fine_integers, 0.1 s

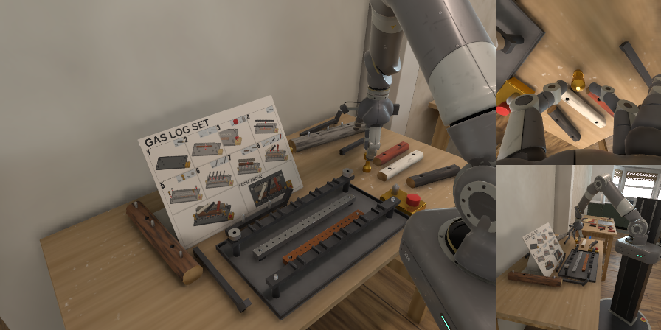R 27 -573 83, 0 0 -100, -22 -97 0, 40, tips 0 -33 176, 30 125 157, 0 30 178, -30 125 157. Base. Camera 425 351 644, -1 -84 -54, -100 5 -6
2722,-57336,8336,-31210,3526,51,3971,0,-3269,17586,3034,12501,15662,0,3032,17816,-3034,12457,15678,0,0,0

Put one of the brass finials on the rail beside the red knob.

2691,-57272,7037,-31232,3539,39,3994,0,-3227,17600,3034,12541,15687,0,3013,17838,-3034,12465,15669,1,0,-1
